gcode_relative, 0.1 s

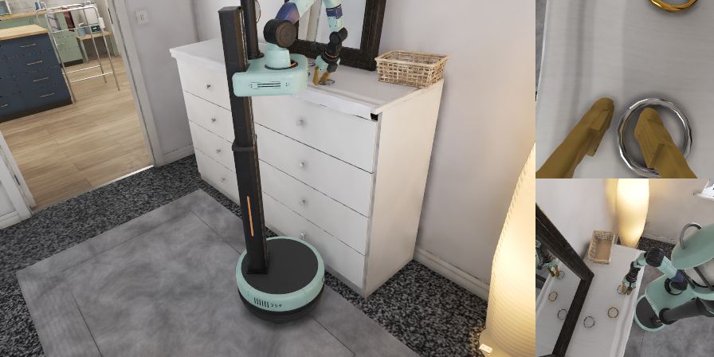R 195 247 1015, -30 44 -85, 82 57 0, 22. Camera 175 -1303 1495, -13 84 -52, 99 10 -7

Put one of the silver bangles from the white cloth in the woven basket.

G91 G1 X2.5 Y-5.7 Z0.8 A0.1 B0.2 C1.0 S21.8
